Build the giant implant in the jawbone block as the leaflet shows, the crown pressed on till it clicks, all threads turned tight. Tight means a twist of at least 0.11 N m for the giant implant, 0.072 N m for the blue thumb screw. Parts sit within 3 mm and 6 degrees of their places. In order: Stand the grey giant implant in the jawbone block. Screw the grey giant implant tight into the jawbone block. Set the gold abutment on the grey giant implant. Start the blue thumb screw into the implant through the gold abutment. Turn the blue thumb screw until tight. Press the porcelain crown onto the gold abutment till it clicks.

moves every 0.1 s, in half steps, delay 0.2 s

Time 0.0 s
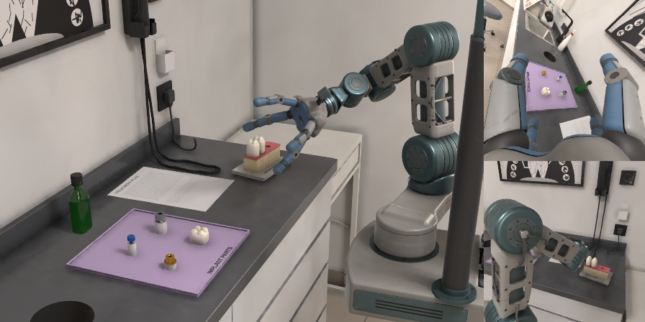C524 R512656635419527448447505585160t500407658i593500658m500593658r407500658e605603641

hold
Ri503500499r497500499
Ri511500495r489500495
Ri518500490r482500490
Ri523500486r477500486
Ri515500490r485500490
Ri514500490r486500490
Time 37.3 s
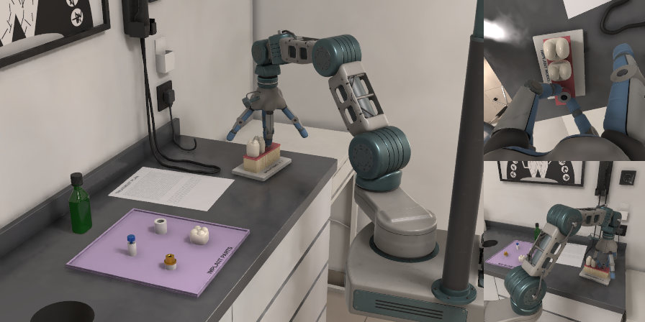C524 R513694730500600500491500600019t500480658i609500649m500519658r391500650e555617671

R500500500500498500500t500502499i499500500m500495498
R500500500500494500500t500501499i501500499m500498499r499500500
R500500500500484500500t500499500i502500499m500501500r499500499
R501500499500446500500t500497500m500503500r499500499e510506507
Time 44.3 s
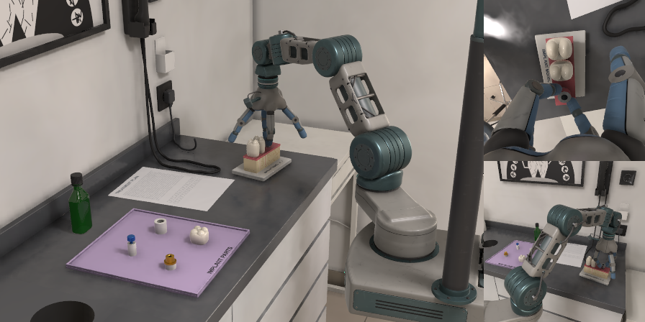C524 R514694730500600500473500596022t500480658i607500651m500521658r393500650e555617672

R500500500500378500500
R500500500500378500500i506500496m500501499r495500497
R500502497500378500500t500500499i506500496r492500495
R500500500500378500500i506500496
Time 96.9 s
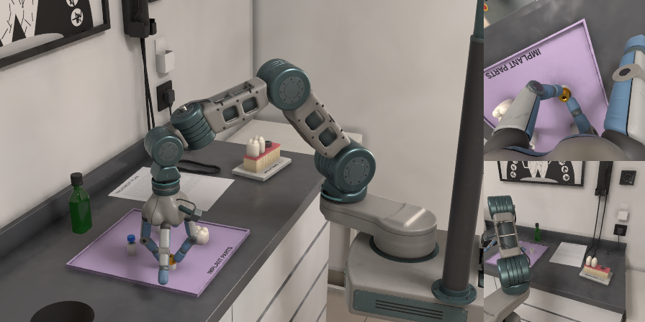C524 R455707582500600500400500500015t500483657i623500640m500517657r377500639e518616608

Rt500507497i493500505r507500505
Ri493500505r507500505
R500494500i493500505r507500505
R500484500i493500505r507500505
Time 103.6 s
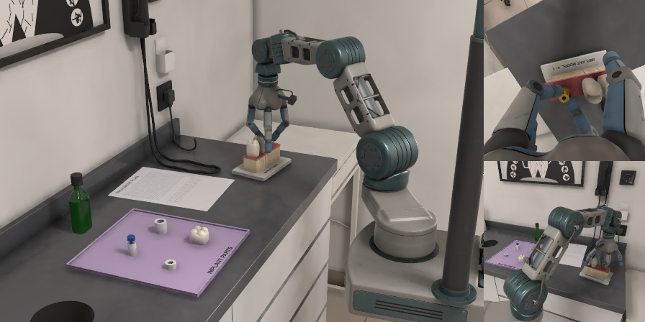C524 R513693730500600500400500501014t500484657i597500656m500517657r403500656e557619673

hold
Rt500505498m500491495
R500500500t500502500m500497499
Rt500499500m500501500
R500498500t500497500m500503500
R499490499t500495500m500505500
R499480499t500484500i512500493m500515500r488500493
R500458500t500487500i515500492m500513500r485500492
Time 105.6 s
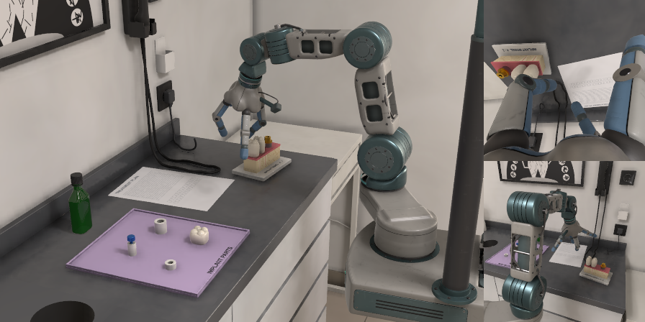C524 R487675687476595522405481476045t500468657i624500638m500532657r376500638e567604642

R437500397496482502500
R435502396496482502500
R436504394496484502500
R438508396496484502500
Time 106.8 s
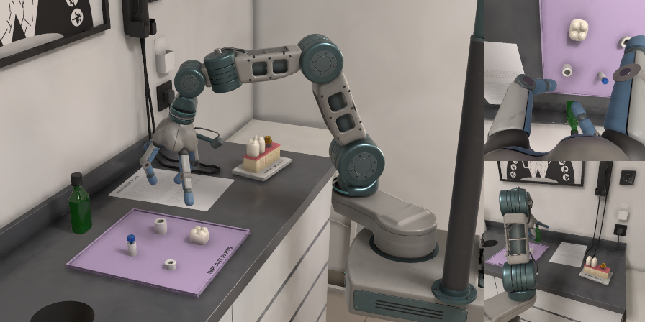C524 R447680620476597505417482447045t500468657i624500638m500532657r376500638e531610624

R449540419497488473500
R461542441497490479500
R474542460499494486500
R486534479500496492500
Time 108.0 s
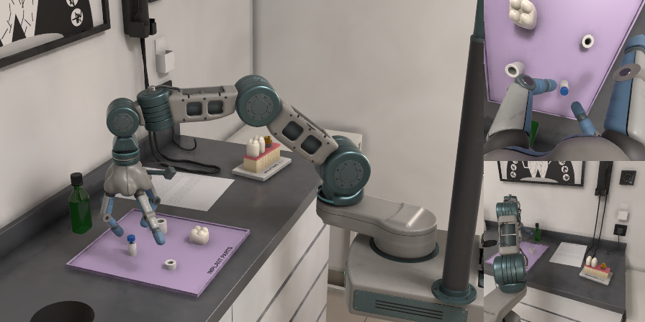C524 R433695597500600500422500437045t500468657i624500638m500532657r376500638e504626610

hold
R500502500t500504500m500496500
R499506499
R497510500t500504500
R497514500t500504500m500496500
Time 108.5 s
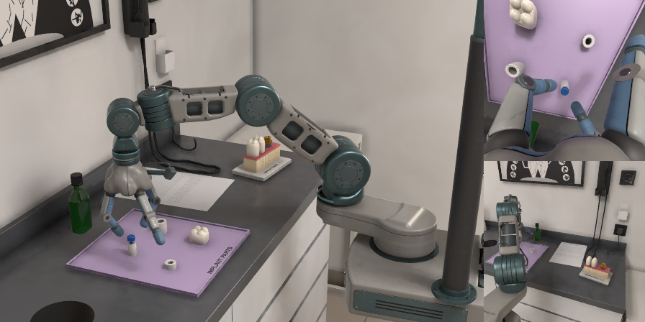C524 R432696597500600500422500437040t500471657i624500638m500530657r376500638e503626610

R497516500t500504500m500496500
R497518500t500504500
R499518499t500504500m500496500
R500516500t500504500m500496500
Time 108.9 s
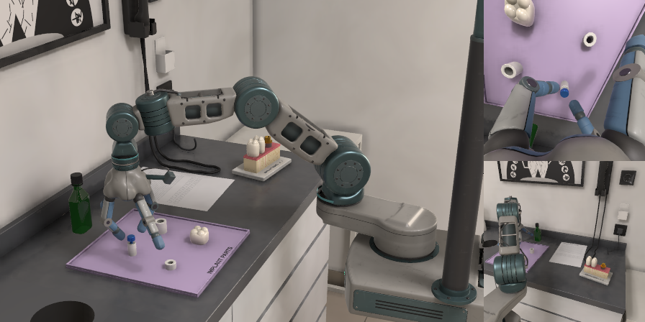C524 R432699597500600500422500437031t500475657i624500638m500525657r376500638e503627610

R500512500t500504500
R500508500t500504500m500496500
Rt500504500m500496500
Rt500504500m500496500
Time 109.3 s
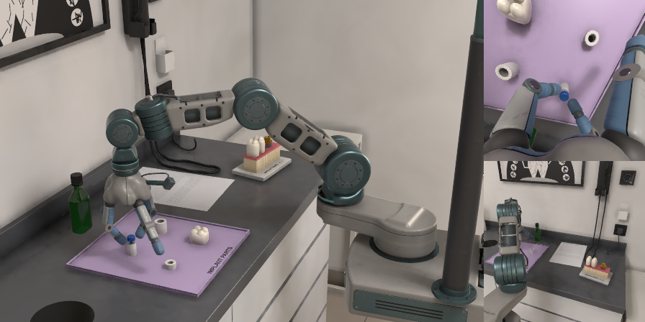C524 R432702597500600500422500437022t500480657i624500638m500521657r376500638e502628610

Rt500504500m500496500
Rt500505500m500496500
Rt500501499m500499499
Rt500503498i499500501m500494497r501500501
Rt500506496i495500504m500489494r505500504
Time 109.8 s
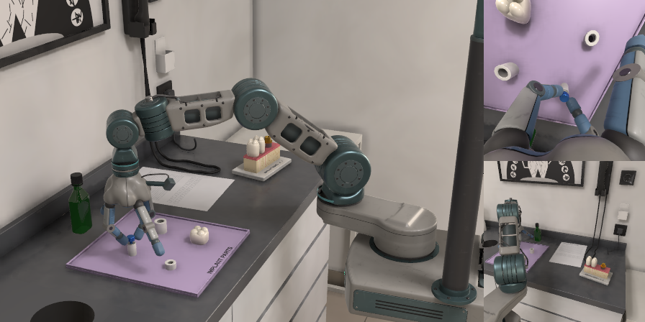C524 R432702597500600500422500437015t500484658i624500638m500518658r376500638e502628610

Rt500507496i493500506m500488494r507500506
Ri493500506r507500506
Rt500506498i502500498r498500498
Ri502500498r498500498
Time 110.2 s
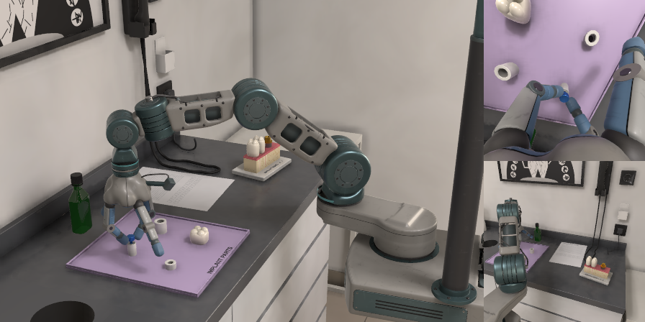C524 R432702597500600500422500437013t500485656i619500642m500517657r381500642e502628610

Ri502500498r498500498
Rt500506497i502500498r498500498
Ri503500497r497500497
hold
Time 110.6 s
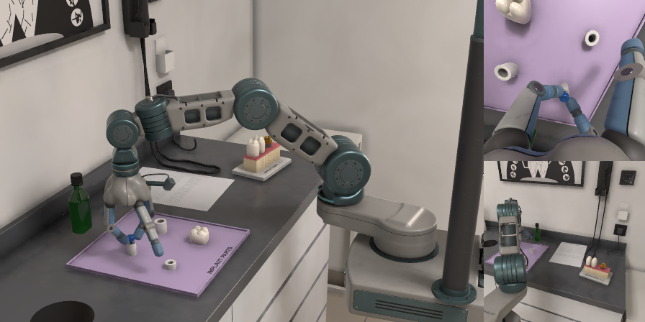C524 R432702597500600500422500437013t500485657i620500641m500517657r380500641e502628610

hold
hold
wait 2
R500488500
R500474500
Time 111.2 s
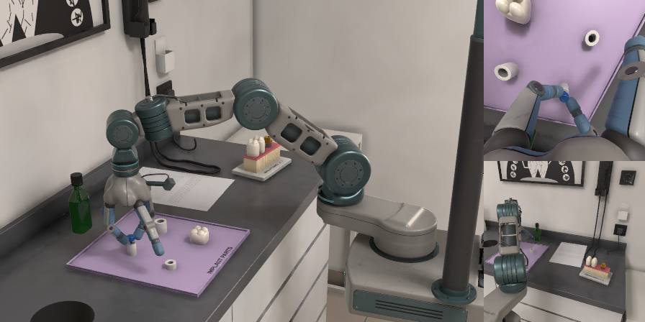C524 R432702597500600500422500437013t500485657i623500639m500517657r377500639e502628610

R500454500
R502436504
R515420525501494511500
R534416549501490523500
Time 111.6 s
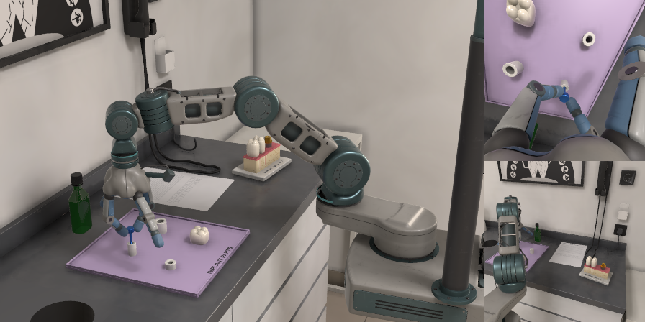C524 R432693598500600500422500437013t500485657i623500639m500517657r377500639e503626610

R552426577506484529500
R559444590509480529500
R563462597511480526500
R568470601514480521500e614466559
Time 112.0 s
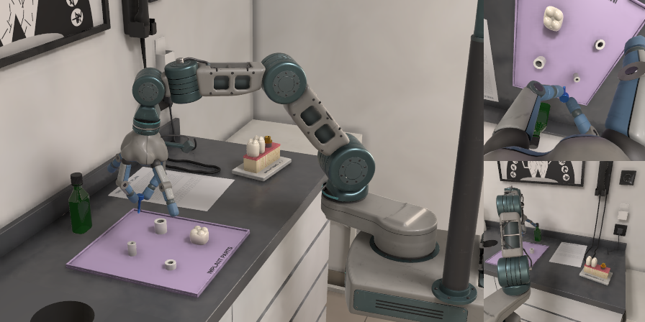C524 R440678612480598502431488429013t500485657i623500639m500517657r377500638e524612620

R566476603515480513500
R565480601514480505500
R564484603515480498500
R564488603515480495500
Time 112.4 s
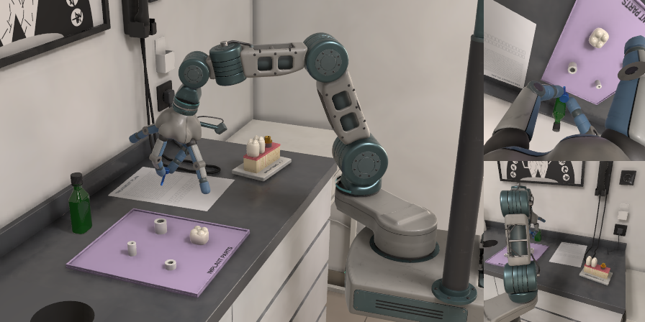C524 R454673633469595508444488418013t500485657i623500639m500517657r377500638e546606631

R565490604514480494500
R563492603515480492500
R563492603515480492500
R564494603515480492500
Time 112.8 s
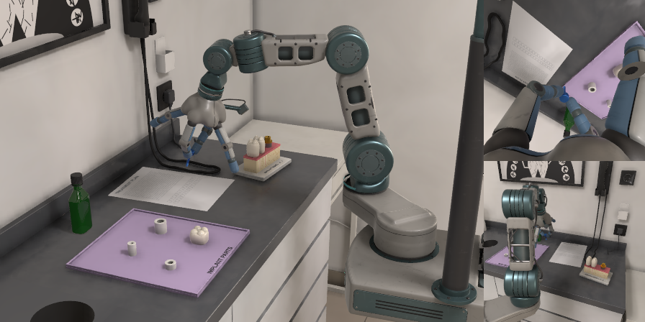C524 R467670655470595514457499410013t500485657i623500639m500517657r377500638e558604636

R565496604514480491500
R565498604514480491500
R565500604514480488500
R565500604514480488500
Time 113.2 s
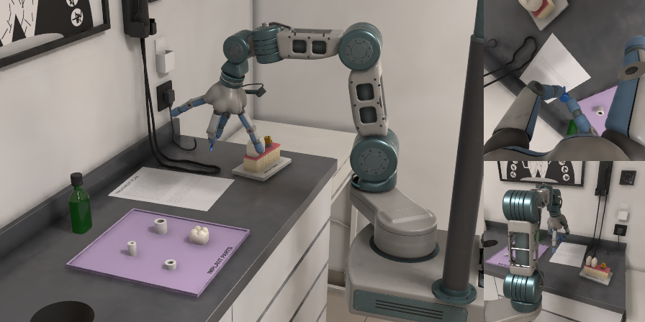C524 R481670677474595519471511405013t500485657i623500639m500517657r377500638e566603641

R562502604509480487500
R562504604503480484500
R562504604499480480500
R562506604493480478500e478522563
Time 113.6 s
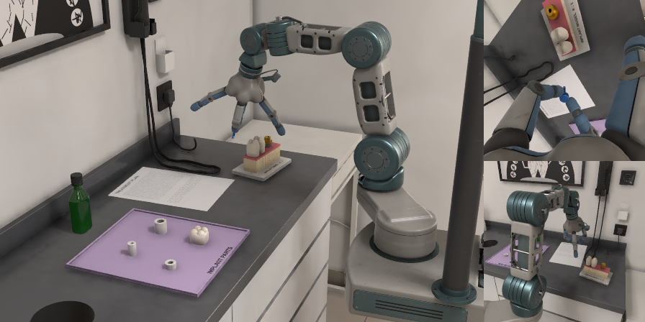C524 R495670700480596521487519403013t500485657i623500639m500517657r377500638e568604646

R556508599488480478500e471532574
R553512591483482480500e464538576
R542512573483486482500e462540566
R531512555485488487500e468540557
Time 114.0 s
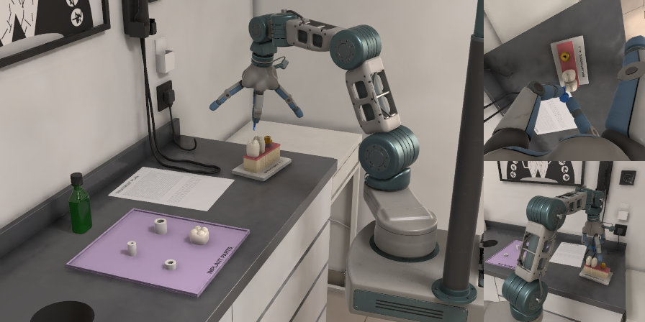C524 R508672720493599510504511401013t500485657i623500639m500517657r377500638e562610661

R520510537488492492500e478532545
R514510526491496495500e490526532
R506508514e497518521
R503506505499498499500e505514512
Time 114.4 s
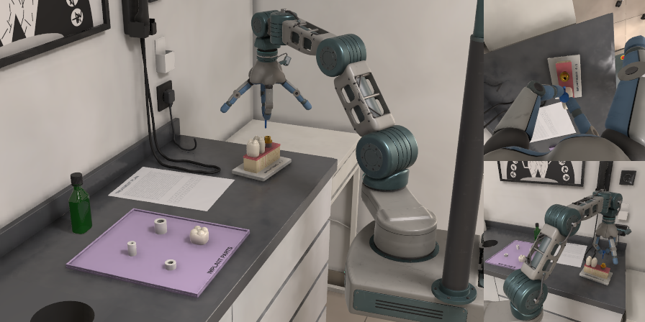C524 R513674729500600501511501401013t500485657i623500639m500517657r377500638e557618671

Re506506505
hold
hold
hold
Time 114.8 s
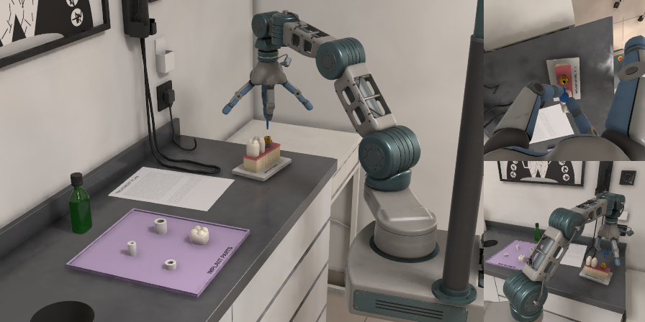C524 R513675730500600500512500401013t500485657i623500639m500517657r377500638e557619673

hold
R503502503
R503506505e508508510
R506512508e512514514
R506516508e514518515
R505518507e513518512
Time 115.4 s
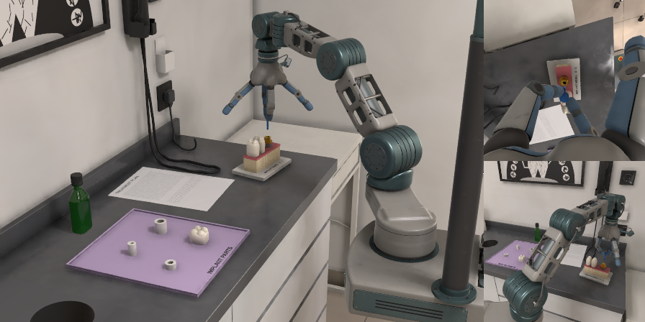C524 R514676731500600500512500401013t500485657i623500639m500517657r377500638e559621675

R503518503e511512512
R503516500e509510505
R500510500e503506503
R500506497e503504503
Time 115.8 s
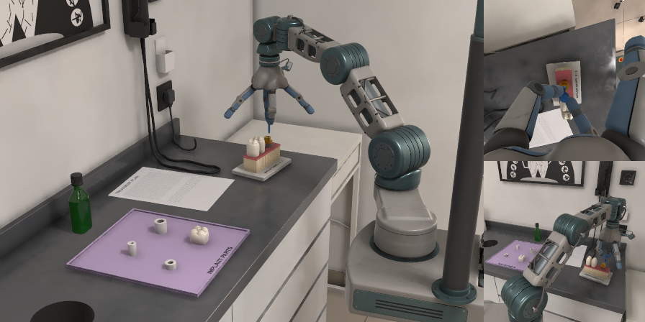C524 R515679732500600500512500401013t500485657i623500639m500517657r377500638e561624677

hold
R500500500
hold
hold
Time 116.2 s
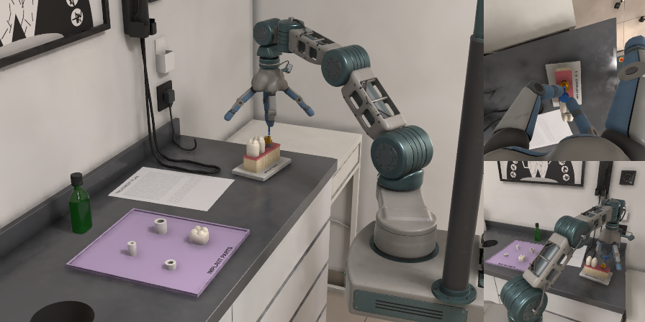C524 R515680732500600500512500401013t500485657i623500639m500517657r377500638e561625678

hold
hold
R500502500
R500506500
R501508499
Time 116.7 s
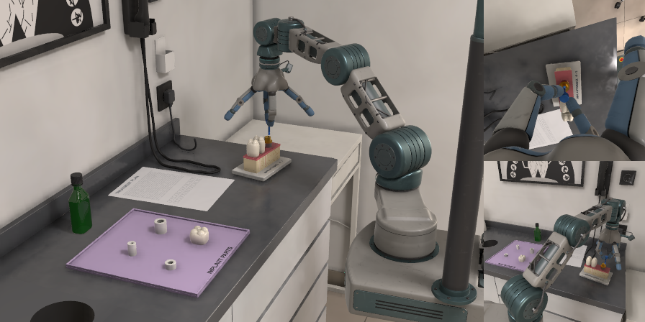C524 R515680732500600500512500401013t500485657i623500639m500517657r377500638e561624677

R501510499
R500510500
R500500500
hold
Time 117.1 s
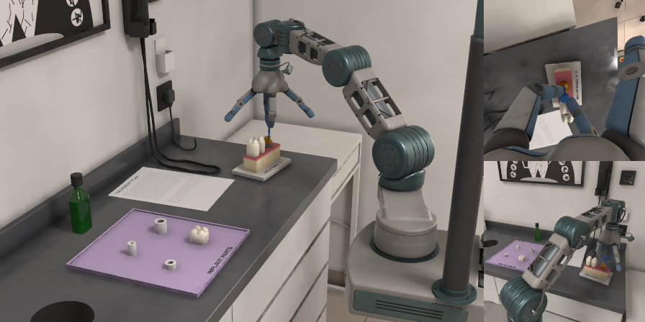C524 R515681731500600500512500401013t500485657i623500639m500517656r377500638e562626678

hold
R500500500
hold
hold
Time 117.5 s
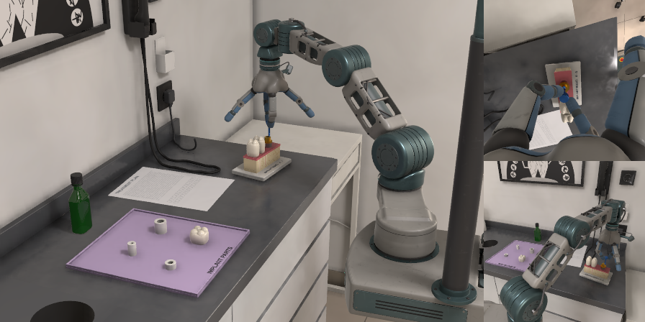C524 R515681731500600500512500401013t500485657i623500639m500517656r377500638e562625678

R500498500
R501494501
R500486500
R500480500
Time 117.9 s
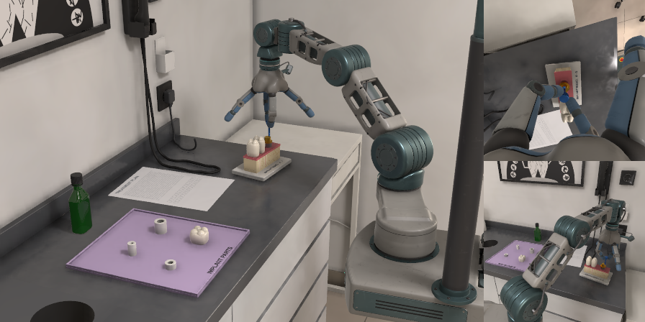C524 R515681732500600500512500401013t500485657i623500639m500517656r377500638e562625678

R497478500
R499476501500502500500e491500495
R500476500e493502496
R501478499e494498497
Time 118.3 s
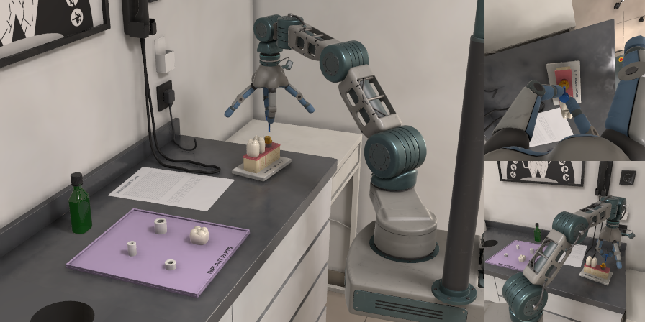C524 R515676732500600500512500401013t500485657i623500639m500517656r377500638e560622676

R500484500e496494499
R497490500
hold
hold
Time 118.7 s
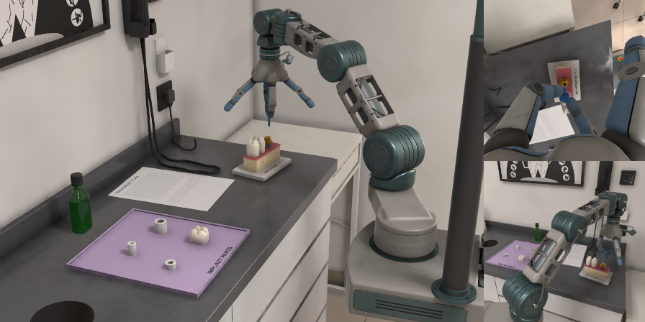C524 R515673732500600500511500401013t500485657i623500639m500517656r377500638e558622676

hold
R500504497
R498508496
R497516495
R495522493e514508502
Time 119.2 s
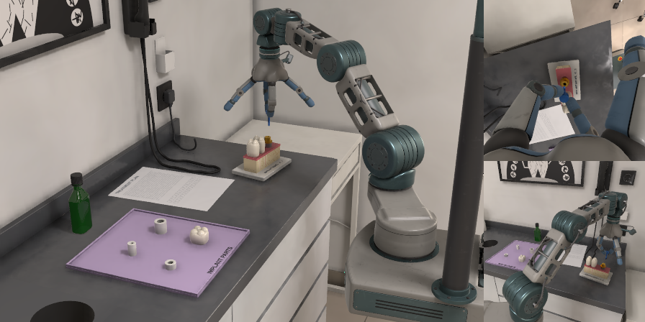C524 R515673731500600500511500401013t500485657i623500639m500517656r377500638e559621675

R497524495e517518508
R500522497501500501500e513520512
R499520499e509514508
R499514499
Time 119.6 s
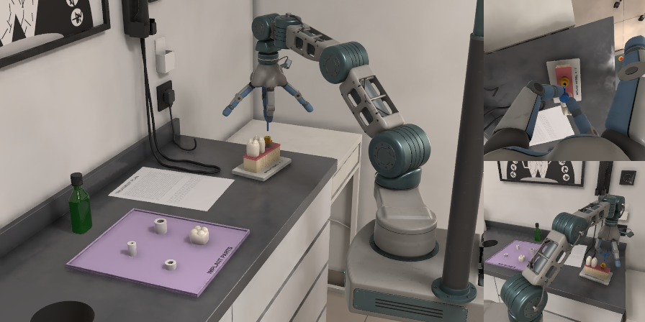C524 R514677730500600500511500401013t500485657i623500639m500517656r377500638e561625677

R501508499
hold
hold
hold
